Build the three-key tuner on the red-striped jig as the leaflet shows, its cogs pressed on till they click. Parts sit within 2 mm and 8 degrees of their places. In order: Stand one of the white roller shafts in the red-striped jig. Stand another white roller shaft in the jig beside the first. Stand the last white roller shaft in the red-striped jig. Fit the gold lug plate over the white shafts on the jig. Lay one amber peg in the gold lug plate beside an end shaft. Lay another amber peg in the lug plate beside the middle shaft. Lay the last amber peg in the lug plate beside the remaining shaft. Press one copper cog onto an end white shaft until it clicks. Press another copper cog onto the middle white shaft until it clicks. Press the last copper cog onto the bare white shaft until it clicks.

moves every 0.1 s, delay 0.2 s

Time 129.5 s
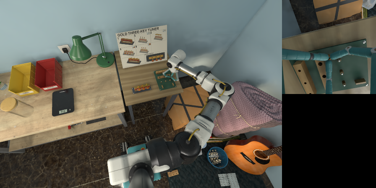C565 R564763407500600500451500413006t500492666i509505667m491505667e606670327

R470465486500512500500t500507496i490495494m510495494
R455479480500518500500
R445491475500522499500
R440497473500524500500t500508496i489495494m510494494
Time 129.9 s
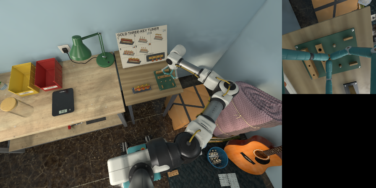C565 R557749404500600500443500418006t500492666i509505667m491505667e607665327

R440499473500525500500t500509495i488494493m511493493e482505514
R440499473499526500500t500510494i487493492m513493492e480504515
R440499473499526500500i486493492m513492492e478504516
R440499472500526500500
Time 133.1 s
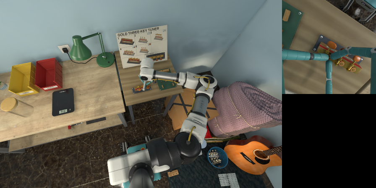C565 R508754383500600500403500477006t500492666i509505667m491505667e589673339

R500510499t500509495i487494493m512492493
R500510498t500510494i486493492m513492492
Rt500510495i486492493
R500506498
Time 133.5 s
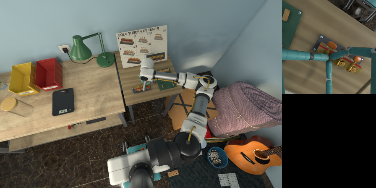C565 R508755384500600501403500477006t500493665i509505666m491505667e589673340

R500503498
R500501498
R500498498
hold
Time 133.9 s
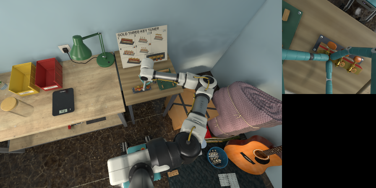C565 R508755384500600501403500477006t500493665i509505666m491505666e589673340

hold
Rt500509495i488493493m512493493
Rt500507496i490494494m510495494
hold
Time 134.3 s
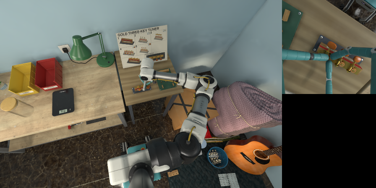C565 R509755383500600500403500477006t500493666i509505667m491505667e589673339

hold
Rm510494495
hold
hold
hold
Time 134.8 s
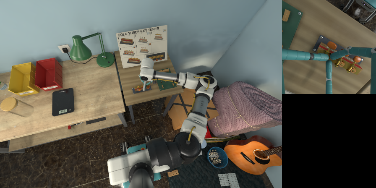C565 R509755383500600500403500477006t500493666i509505667m491505667e589673339

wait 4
Rt500504498i494497497m505497497
Rt500501500i499500500m501500500
Rt500499500i501500500m499500500
Rt500498500i502501500m498501500
Rt500497500
Rt500496500i503502500m497502500
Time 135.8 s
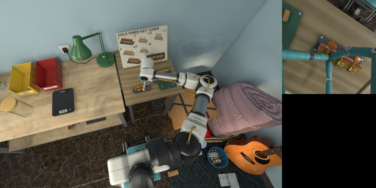C565 R509755383500600500403500477006t500492666i509505667m491505667e589673339

Rt500493501i503502500m497502500
Rt500492502i503502500
Rt500491503
R499499499t500498501
R499495499t500501500
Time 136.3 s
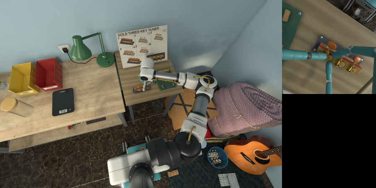C565 R509755383500600500403500477017t500485666i513507667m487507667e589673339

R498487499
R495475500501500500500e500487503
R488463501503500501500
R481456502504499501500
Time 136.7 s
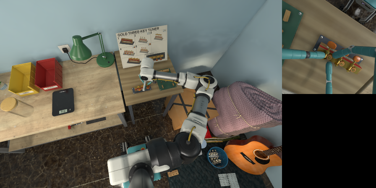C565 R509753383500600500403500477019t500484667i514508667m486508667e589673339

R477456503505499501500
R478463504505500501500
R483473503504500501500
R489482501
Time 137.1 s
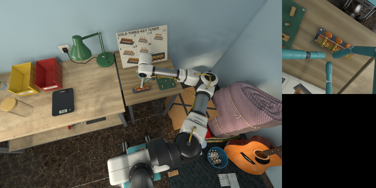C565 R503740384499600505403500476019t500484667i514508667m486508667e587667342

hold
hold
R499498499
hold
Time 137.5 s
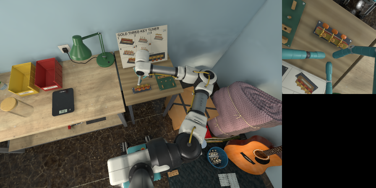C565 R499732386498600508403500476019t500484667i514508667m486508667e584664343

hold
hold
hold
hold
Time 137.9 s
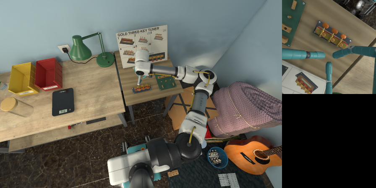C565 R499732386498600508403500476019t500484667i514508667m486508667e584664343

hold
hold
hold
hold
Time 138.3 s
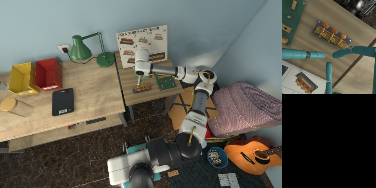C565 R499732386498600508403500476019t500484667i514508667m486508667e584664343

done
